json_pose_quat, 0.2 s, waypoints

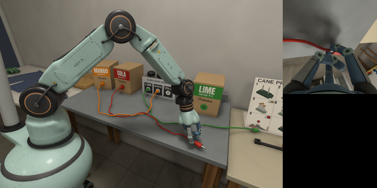R 297 -500 29, -12 -32 -94, -34 -88 34, 19, tips 0 28 100, 8 4 147, -15 4 149. Base. Camera -274 -561 532, 78 45 -44, 49 -87 -2
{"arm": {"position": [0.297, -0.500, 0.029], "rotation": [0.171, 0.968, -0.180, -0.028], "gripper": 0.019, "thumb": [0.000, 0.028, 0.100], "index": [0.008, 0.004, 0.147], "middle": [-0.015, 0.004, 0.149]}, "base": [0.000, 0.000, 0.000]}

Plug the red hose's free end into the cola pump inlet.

{"arm": {"position": [0.314, -0.484, 0.046], "rotation": [0.173, 0.977, -0.120, -0.018], "gripper": 0.004, "thumb": [0.000, 0.028, 0.102], "index": [-0.001, 0.001, 0.143], "middle": [-0.008, 0.004, 0.147]}}
